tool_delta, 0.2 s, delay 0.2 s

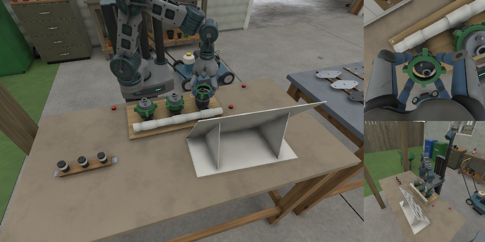R 98 521 715, 0 100 0, -56 0 83, 81, tips 0 -50 157, 50 0 157, 0 51 157, -51 0 157. Base. Camera 647, -1 72 70, 100 1 0

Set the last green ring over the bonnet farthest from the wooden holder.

R500500525500500485485t500511498i483500496m500481496r518500496 B500500500
